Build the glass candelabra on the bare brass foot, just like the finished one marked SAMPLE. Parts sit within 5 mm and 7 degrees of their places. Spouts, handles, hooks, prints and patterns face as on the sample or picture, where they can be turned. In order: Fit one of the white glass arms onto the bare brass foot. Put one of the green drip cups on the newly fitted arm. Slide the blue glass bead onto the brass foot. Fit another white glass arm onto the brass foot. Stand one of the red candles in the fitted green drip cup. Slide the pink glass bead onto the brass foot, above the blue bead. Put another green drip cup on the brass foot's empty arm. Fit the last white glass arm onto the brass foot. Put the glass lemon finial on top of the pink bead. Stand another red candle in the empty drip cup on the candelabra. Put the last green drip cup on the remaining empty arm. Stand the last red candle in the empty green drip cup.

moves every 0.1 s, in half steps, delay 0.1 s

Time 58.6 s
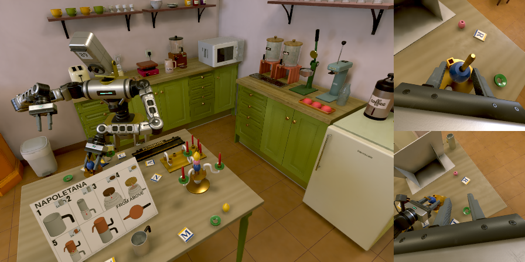C533 R304644479518571432403500475035e235636543 L350698467475568431406499534058e433669524

L500498500
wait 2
L504490507
L507476519
L514458534
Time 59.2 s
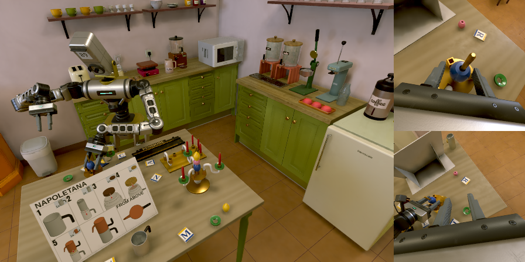C533 R304644479518571432403500475035e235636543 L350697468475568431406499534058e433669524

L521444544
L535434543500498500500
L548430536502498500500
L560430521502496500500
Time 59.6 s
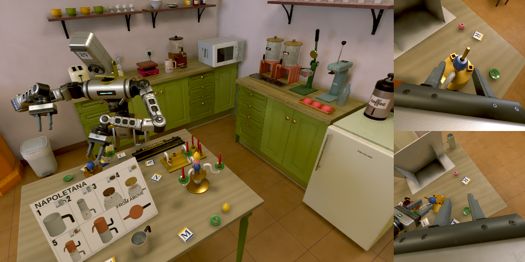C533 R304644479518571432403500475035e235636543 L355685476475568431406499533058e438665524

L570432508501496498500
L575436503501496498500e556454518
L576436501502496500500
L576436501502494500500
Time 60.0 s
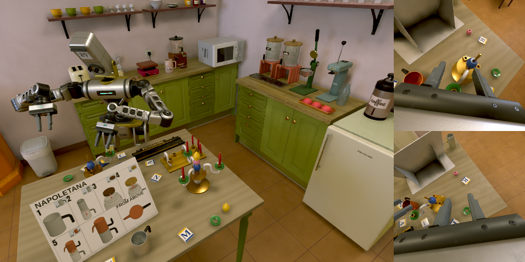C533 R304644479518571432403500475035e235637543 L369671479478569431405500531058e449657527

L574436501
L574438501502496500500
L574438501504494499500
L570440500
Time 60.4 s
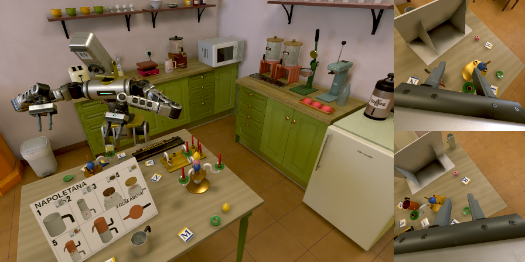C533 R304644479518571432403500475035e235637543 L386657480480570431404499528058e461648534

L564446499501496498500
L549460499
L531474501500498500500
L515488501
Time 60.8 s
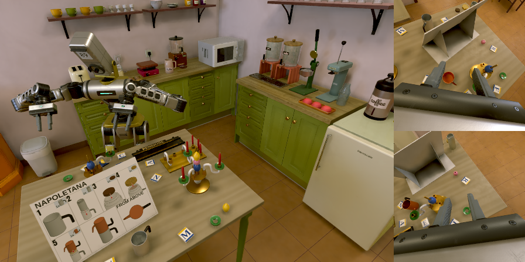C533 R304644479518571432403500475035e235637543 L399645480482571432403500525058e467642541

hold
hold
B500500501
B499500508
B499500520
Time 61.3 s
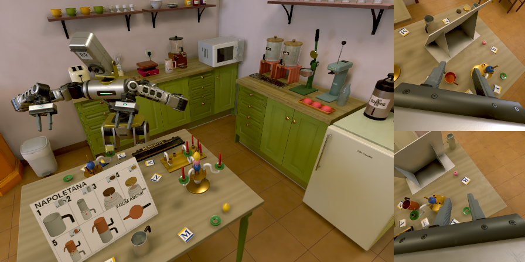C533 R304644479518571432403500475035e235637543 L401644480483571432403500524058e468642542

L502500500 B499500535
R502500500 L504500499 B498500548
B497500559
R502500500 B497500567
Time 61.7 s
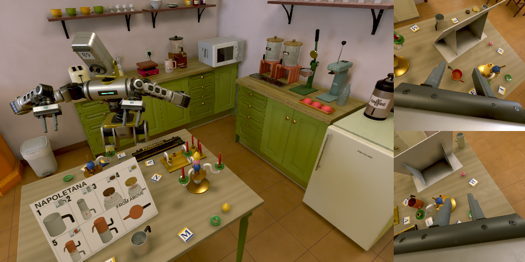C533 R316644476525571434406500465035e241637532 L413644486490571430401500515058e473642554

R502500500 L500500502 B497500571
B497500572
B497499570
B497499565
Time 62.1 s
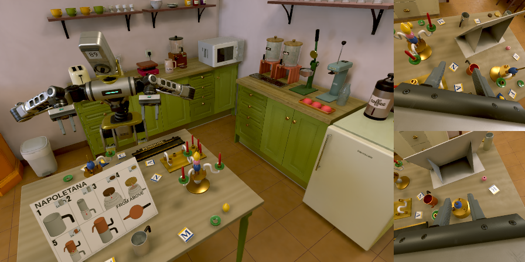C533 R343644472538571441416500446035e257637511 L435644502504571430400500494058e479642582

B498500556
B498500545
B499500533
B499500519
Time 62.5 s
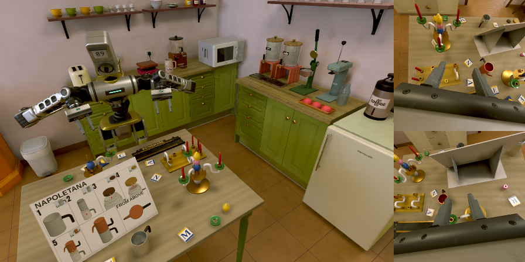C533 R364644473547571448426500433035e274637497 L450644519516571431403500477058e480642605

R496500499 L499500498
L499500498
hold
R500500500
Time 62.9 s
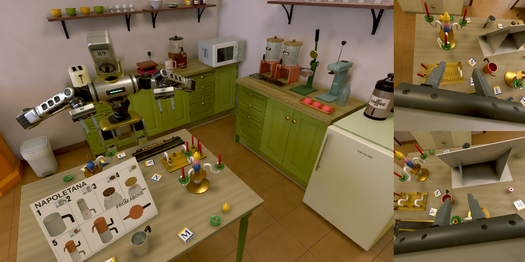C533 R368644474549571450428500430035e276637495 L452644523519571432404500473058e479642609

hold
hold
R513508504500498500500 L508512509500502500472
R528518510500494500500 L517526520
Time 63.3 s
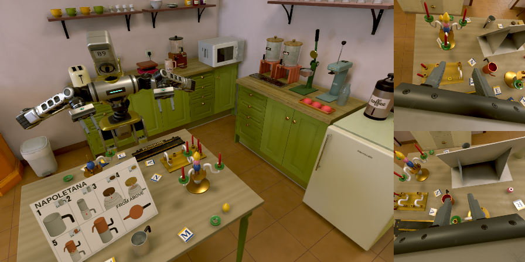C533 R368644474549571450429500430035e276637495 L452644523519571432404500474054e479642609

R549532519500492500500 L529546536502506501500
R565542526500488500500 L536560546502508501500
R577550529500486500500 L545570553502508501500
R581554530500486500500 L546574555502510501500
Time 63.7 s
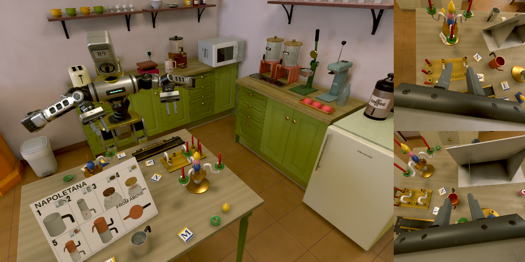C533 R380652478553571454434500425035e284640492 L459655531516572432403500478030e479643625

R582554533502484501500 L546576557502510501500
R583554531502484499500 L546576557502510501500
R583554531501486498500 L548574558502510501500
R583554531500486500500 L548574558502510501500
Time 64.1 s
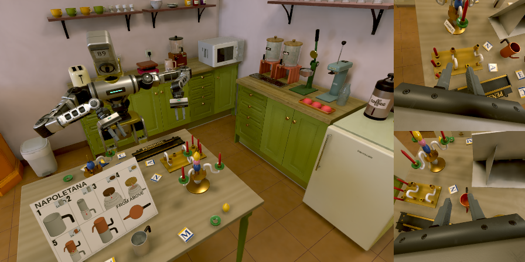C533 R398664485558572461443501418035e298646489 L469672543510573432401500485030e472634650

R582554533500484500500e564522502 L548574558500510500500
R582554533500484500500 L547576553500508500500
R580554532501484498500 L541580539502508501500
R581554530501484498500 L533580522502508501500
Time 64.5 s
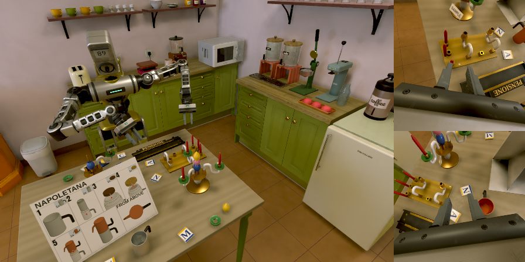C533 R416676492562572468453501412035e313652490 L480688555506574432400500492030e466623659

R581556528500486500500 L520562504
R581556528502486501500 L508542494
R573558521502488501500 L502520492
R561556514500492500500 L501506496
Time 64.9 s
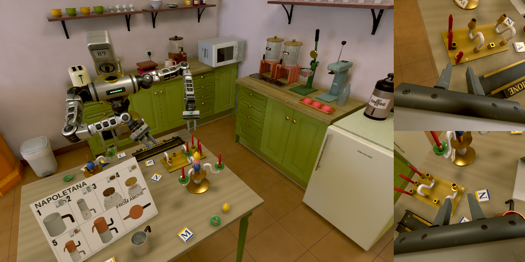C533 R434688499565572476463502407035e328658494 L483701556503574433400499495030e469627657

R543546504501494498500
R526534497
R512516495
R502504499
